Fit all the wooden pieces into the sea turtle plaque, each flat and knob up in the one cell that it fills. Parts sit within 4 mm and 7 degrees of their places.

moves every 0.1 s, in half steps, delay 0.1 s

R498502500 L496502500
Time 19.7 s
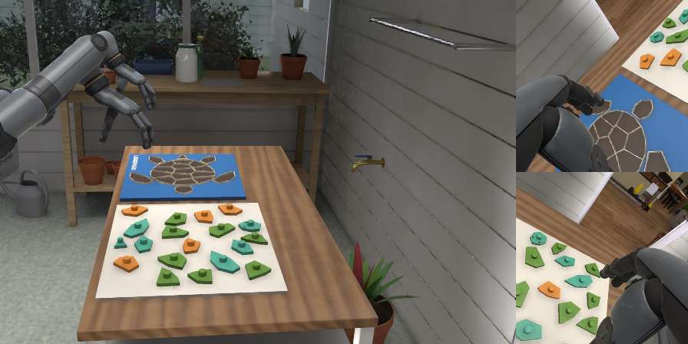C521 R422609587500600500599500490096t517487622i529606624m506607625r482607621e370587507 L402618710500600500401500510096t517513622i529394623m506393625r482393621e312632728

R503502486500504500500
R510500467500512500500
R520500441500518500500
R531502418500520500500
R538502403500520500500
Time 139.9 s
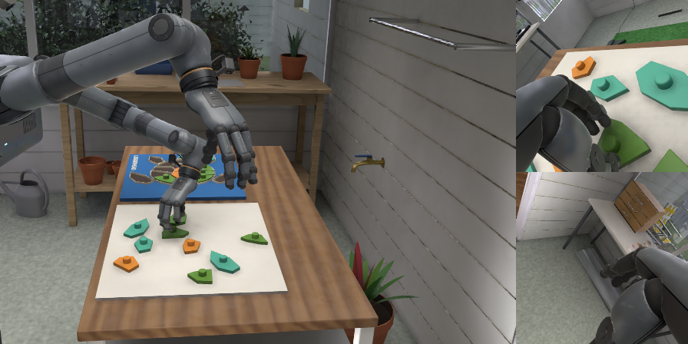C521 R491584473500600500562500421096t517487622i529606623m506607625r482607621e387563497 L448683616500600500544500590024t517474624i525434625m506434625r487460567e393622692

Lt500496500i499506500m500505500
Lt500499499i500504499m500501499
Lt501493497i499507498m500503498r500500498
L498502500t502485495i499509497m500506497r500500497
L498492500t502487496i499507497m500504498r500500497
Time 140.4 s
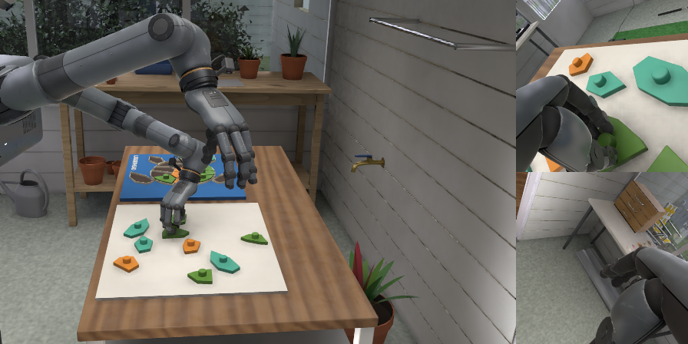C521 R491584473500600500562500421096t517487622i529606623m506607625r482607621e387563497 L448684617500600500544500590013t517470623i525440625m506440624r487460566e393623692

L498480500t501486496i499508497m500505498r500500497
L498468500r500500497
L496462500r500500497
L496474500r500500497
hold
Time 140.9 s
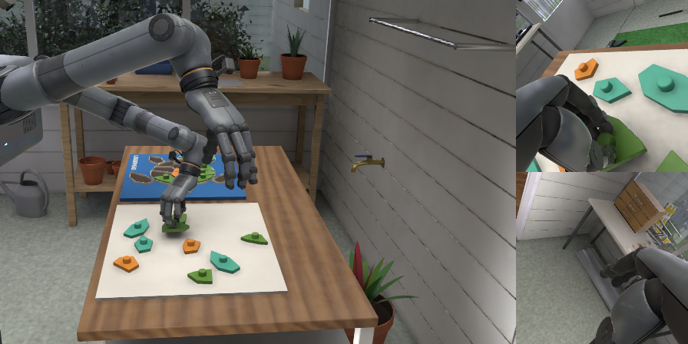C521 R491584473500600500562500421096t517487622i529606623m506607625r482607621e387563497 L448678616500600500544500590012t516469623i525440625m506440624r487459561e393621693

Lt503486496i499509497m500506498r500499497
hold
hold
Lt502485496r500499499
L501494510
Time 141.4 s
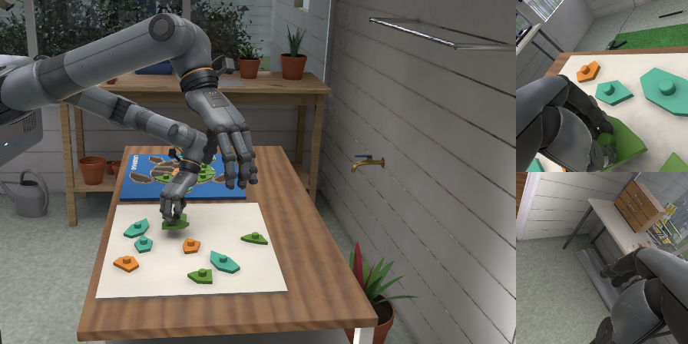C521 R491584473500600500562500421096t517487622i529606623m506607625r482607621e387563497 L448676616500600500544500590012t517469623i525440625m506441624r487458557e393620693

L506482528500496500500r500499499e502484508
L509476552498492500500e495478522
L513476575498492500500
L512484593500492500500
L511494606500492500500
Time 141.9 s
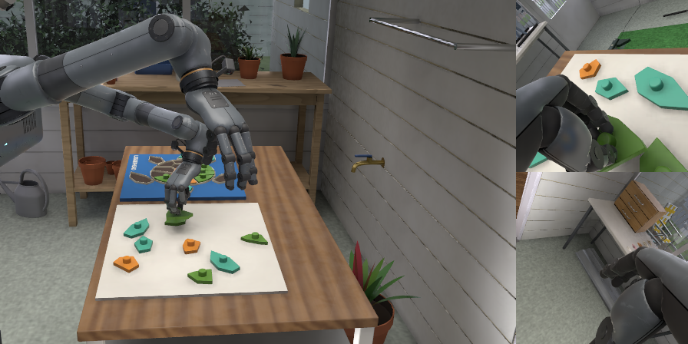C521 R491584473500600500562500421096t517487622i529606623m506607625r482607621e387562497 L451671629500600499539500592012t517469623i525440625m506441624r486457556e389615702

L507502610500492500500
L501502610500490500500
L495502611500490502500
L489502611500492502500e476476526
L485502609500492500500
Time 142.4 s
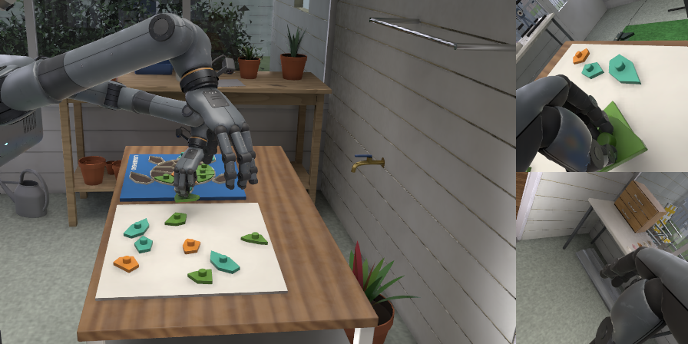C521 R491584473500600500562500421096t517487622i529606623m506607625r482607621e387562497 L451671660500600499531501595012t517469623i525440625m506441624r486457556e378608713

L481500607500490500500
L472502606500490500500
L467502606500492500500
L460502605500492500500
L456502601500490500500e473474516
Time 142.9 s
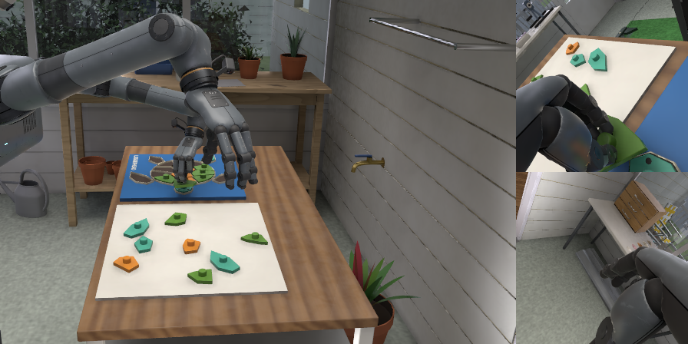C521 R491584473500600500562500421096t517487622i529606623m506607625r482607621e387562497 L445671689501600498523501597012t517469623i525440625m506441624r486457556e366600720

L452502599500490502500e475474512
L448500597500492502500e475474510
L440504594500492500500
L436504592500492500500
L437508582500492500500
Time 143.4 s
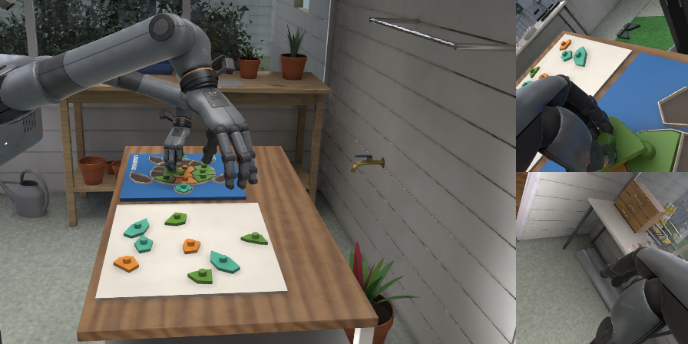C521 R491584473500600500562500421096t517487622i529606623m506607625r482607621e387562497 L431671716501600498515502599012t517469623i525440625m506441624r486457556e356589724

L444518564500494500500
L457526545500496502500
L474530526
L485526511
hold
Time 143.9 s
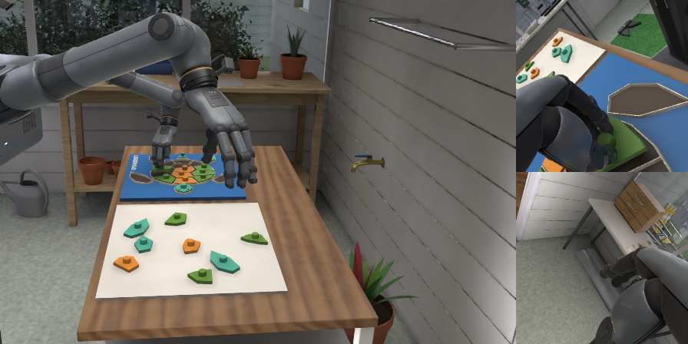C521 R491584473500600500562500421096t517487622i529606623m506607625r482607621e387562497 L420677730501600498511502599012t517469623i525440625m506441624r486457556e352590725

hold
hold
L496500498
hold
L496504498
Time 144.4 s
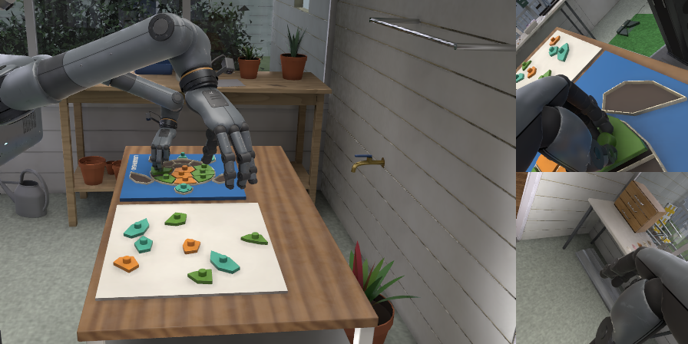C521 R491584473500600500562500421096t517487622i529606623m506607625r482607621e387562497 L420678730500600498511502599012t517469623i525440625m506441624r486457556e352590725

L498508498500502500500
L498512498
L496512498
L496512498
L496510498
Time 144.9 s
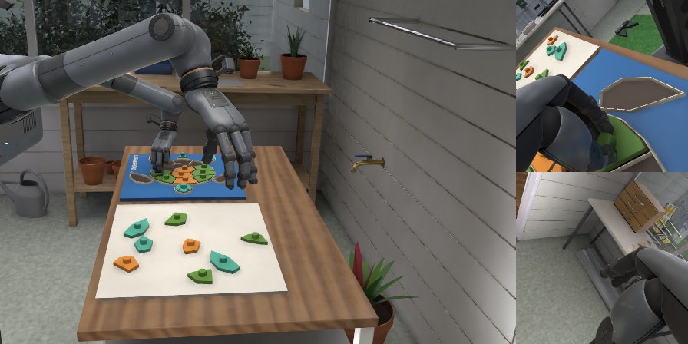C521 R491584473500600500562500421096t517487622i529606623m506607625r482607621e387562497 L420681730500600498512502599012t517469623i525440625m506441624r486457556e353593724

hold
L496504500
Lt503483494i499511496m500507497
Lt503482494i499512496m500508497
Lt502486496i499509498m500506498
Lt501496499i500503499m500502499
L496502498t500501500i500499500m500499500
Lt500502500m500499500
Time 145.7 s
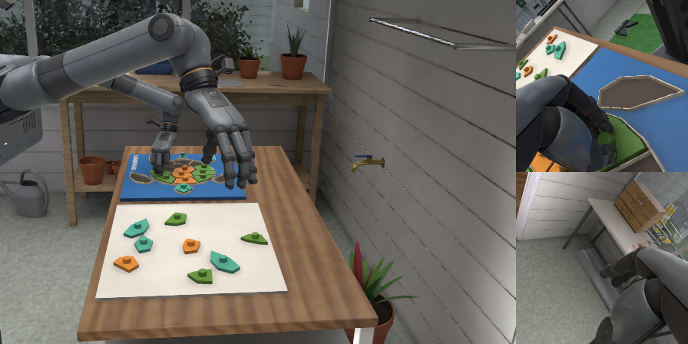C521 R491584473500600500562500421096t517487622i529606623m506607625r482607621e387562497 L420681730500600498512501599013t517469623i525440625m506440624r486457556e353593724

L496502500t500502500i500498500m500498500
Lt500502500i500498500m500497500
L496500500t500506500i501493499m500493500r500501502
L496488500t500513500i501488499m500488500r500501505
L496474498t500514500r500502506
